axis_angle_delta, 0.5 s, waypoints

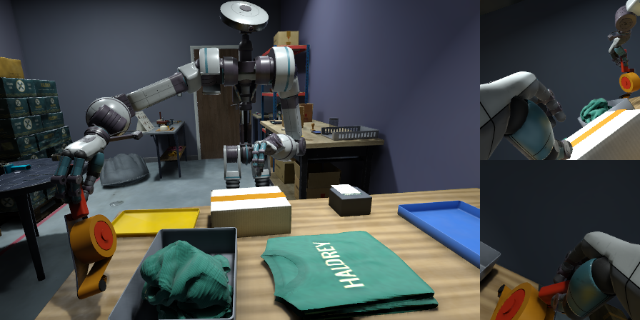R 845 -513 236, 40 -10 -91, 90 -14 41, 16, tips 20 41 153, 29 77 154, 6 78 154. L 480 -13 172, 73 -26 -63, -59 20 -78, 34, tips 21 -30 153, 30 -85 154, 6 -85 155. Base. Camera 1473 -172 473, -96 8 -26, 9 100 -3

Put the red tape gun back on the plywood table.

right position: -0.3 -1.9 -6.9; rotation: 0.54 -0.06 -0.84 17.0; gripper: 0.1; thumb: 0.4 2.7 -1.0; index: 0.0 -1.5 -0.5; middle: 0.1 -1.1 -0.4
left position: 0.0 0.0 0.0; gripper: 3.4; thumb: 0.0 0.1 0.0; index: 0.0 0.0 0.0; middle: 0.0 0.0 0.0
base: 0.0 0.0 0.0
